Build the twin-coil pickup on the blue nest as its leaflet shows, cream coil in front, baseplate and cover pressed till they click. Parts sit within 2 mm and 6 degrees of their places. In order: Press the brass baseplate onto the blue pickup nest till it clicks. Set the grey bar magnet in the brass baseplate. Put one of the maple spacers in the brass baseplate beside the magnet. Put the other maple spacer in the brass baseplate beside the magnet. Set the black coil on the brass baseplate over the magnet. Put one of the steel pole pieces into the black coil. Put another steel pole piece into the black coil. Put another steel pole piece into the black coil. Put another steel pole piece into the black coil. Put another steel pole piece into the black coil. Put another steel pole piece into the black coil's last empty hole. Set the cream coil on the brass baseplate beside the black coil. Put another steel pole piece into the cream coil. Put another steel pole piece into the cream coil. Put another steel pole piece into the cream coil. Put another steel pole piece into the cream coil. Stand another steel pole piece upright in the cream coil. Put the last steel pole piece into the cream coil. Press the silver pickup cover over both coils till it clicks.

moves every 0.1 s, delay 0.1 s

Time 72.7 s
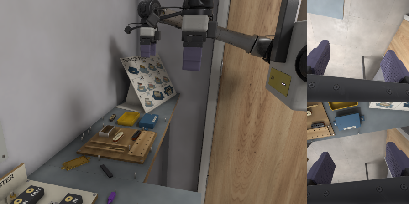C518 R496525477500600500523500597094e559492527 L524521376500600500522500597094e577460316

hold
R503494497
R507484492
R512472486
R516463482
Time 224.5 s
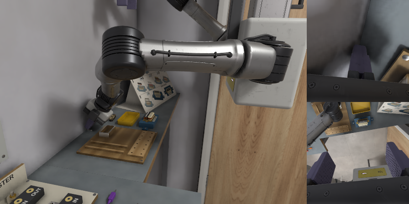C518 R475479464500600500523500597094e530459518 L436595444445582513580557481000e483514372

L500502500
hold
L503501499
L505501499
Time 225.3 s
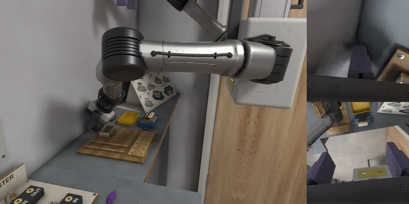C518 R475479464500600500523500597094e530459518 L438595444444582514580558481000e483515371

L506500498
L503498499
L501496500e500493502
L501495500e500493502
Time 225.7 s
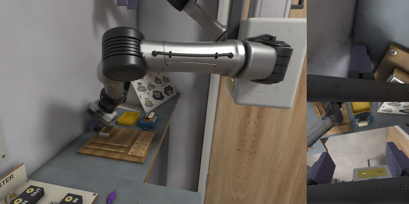C518 R475479464500600500523500597094e530459518 L439595443444582513580557481000e483514370

L501496500e500497500
L501498499
hold
hold
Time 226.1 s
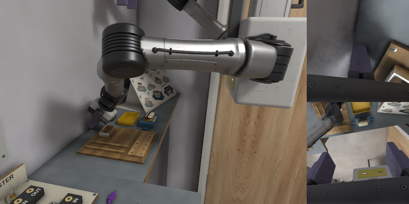C518 R475479464500600500523500597094e530459519 L440593443444582513580557481000e483512370

L501500500
hold
L500499500501499500518
L501498499505493499500
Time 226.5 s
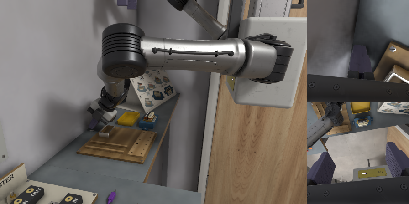C518 R475479464500600500523500597094e530459519 L440593443444582513580557481000e483513370

L502496497510485497500
L503494496515477495500
L503494496518471494500e502510490
L502496497519469493500e502511490
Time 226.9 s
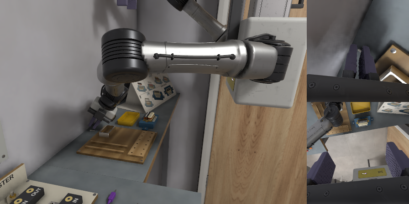C518 R475479464500600500523500597094e530459519 L441591442445583513584554510013e484515366

L500497498519469493500e502512492
L499498498519468493500
L499498498519468493500
L499498499519468493500
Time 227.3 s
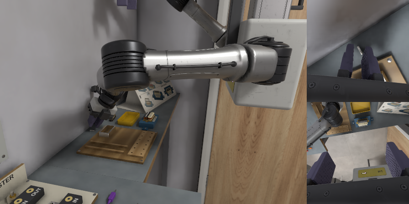C518 R475479464500600500523500597094e530460518 L441590441448584512572536559018e485520363

L499499499519470494500e502510495
L498500499515475495500
L497500499512480496500
L496500500509484497500
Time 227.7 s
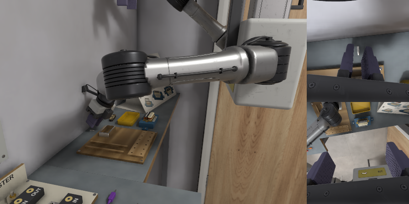C518 R475479464500600500523500597094e530460518 L440590441450586512544514589018e486525361

L496501501507486497500
L496501501506488498500
L496501501506489498500
hold
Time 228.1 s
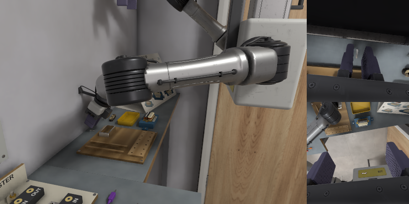C518 R475479464500600500523500597094e530460518 L439590441451586511526503597018e486528361

L499500500
L500500500500500500500
hold
L500501500
L500506500
L500511501
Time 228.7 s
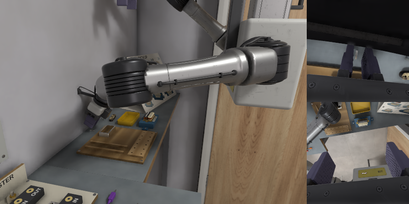C518 R475479464500600500523500597094e530460518 L438591441451587511522500598018e486529361

L500512501
L500509500
hold
hold
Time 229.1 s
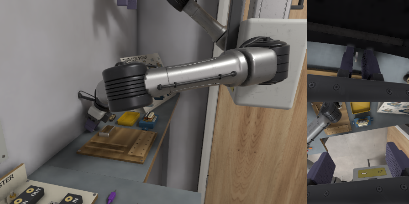C518 R475479464500600500523500597094e530460518 L438595441451587511522500597018e486531362

L500500500
L500500501500500500482
L500501500
hold
hold
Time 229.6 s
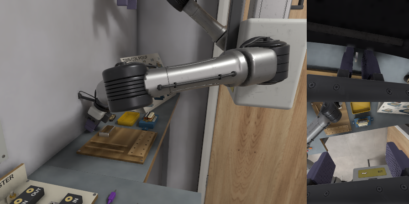C518 R475479464500600500523500597094e530460518 L438595441451587511522500597018e486531362

hold
hold
hold
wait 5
L503488498500502499500
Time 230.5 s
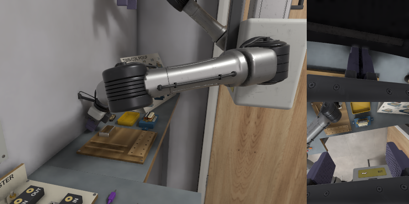C518 R475479464500600500523500597094e530460518 L438595441451587511522500597003e486531362

L507477494498506499500e501481489
L517477482495517497500
L528487470491527495500
L536495463489533493500
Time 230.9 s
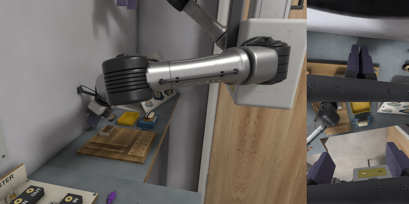C518 R475479464500600500523500597094e530460518 L441588438454588513533503594003e487526357

L538499462489534493500
L537501463489534493500
Re499500500 L537502462488535492500e519487467
L538501461488535492500e519488469
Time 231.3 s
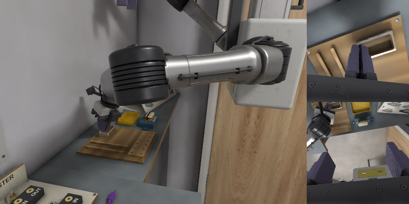C518 R475479464500600500523500597094e530460518 L457587423470594518572511568003e495520340

Re499498500 L538501461488535493500e521490471
L538502461489535493500e522493472
L537502460489535493500e522493474
L537501460488534492500e521495477
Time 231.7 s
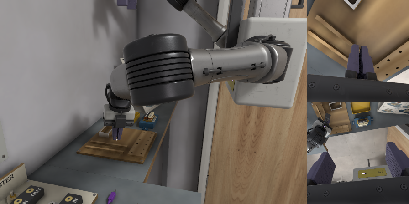C518 R475479464500600500523500597094e530460518 L472587408487598513597510524003e503516328

L534503462489532493500
L524512473492523495500
L513520486496512497500
L504516496498504499500
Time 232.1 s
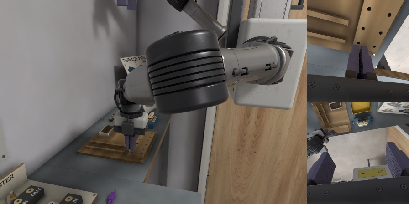C518 R475479464500600500523500597094e530460518 L485589393499600502598501481003e511515320

L500507500
hold
hold
L500500501500500500509
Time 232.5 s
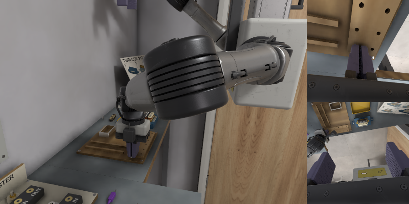C518 R475479464500600500523500597094e530460518 L486593392500600500597500477003e511517320

L500499502
hold
hold
L501499501
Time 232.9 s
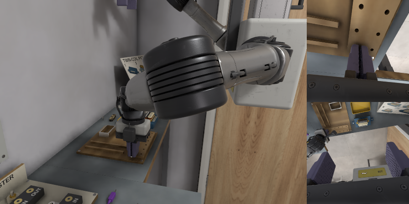C518 R475479464500600500523500597094e530460518 L486593393500600500597500477004e511517320

L501498501500500500509
L500498502
L500497502
L500497503
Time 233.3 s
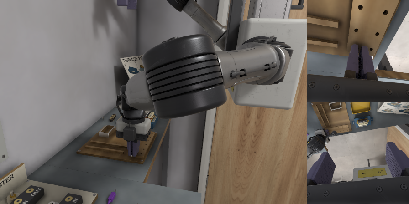C518 R475479464500600500523500597094e530460518 L487592393500600500597500477004e510517321

L501497504
L501497504
L501497505
L501498505
